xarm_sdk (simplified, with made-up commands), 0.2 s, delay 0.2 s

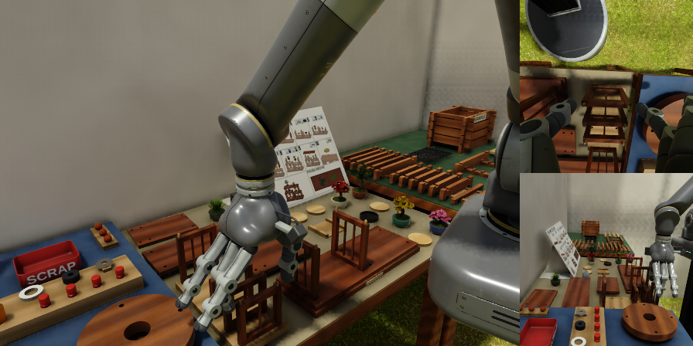R 408 215 118, 0 0 -100, 24 97 0, 102, tips 0 -64 176, 30 125 157, 0 62 178, -30 125 157. Base. Camera 61 625 524, 60 -72 -35, -78 -63 -3
arm.set_servo_cartesian([407.7, 214.7, 118.4, -180.0, -0.2, 166.2])
arm.set_gripper_position(570)
arm.move_thumb(0.0, -63.9, 175.9)
arm.move_index(30.3, 124.6, 157.0)
arm.move_middle(0.0, 61.5, 178.3)
arm.move_ring(-30.3, 124.8, 156.7)
base.move(0.0, 0.0, 0.0)

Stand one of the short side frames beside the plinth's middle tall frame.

arm.set_servo_cartesian([407.6, 214.7, 95.8, -180.1, -0.1, 166.1])
arm.set_gripper_position(575)
arm.move_thumb(0.0, -64.5, 176.4)
arm.move_index(30.3, 124.9, 156.7)
arm.move_middle(0.0, 61.0, 178.3)
arm.move_ring(-30.3, 124.9, 156.7)
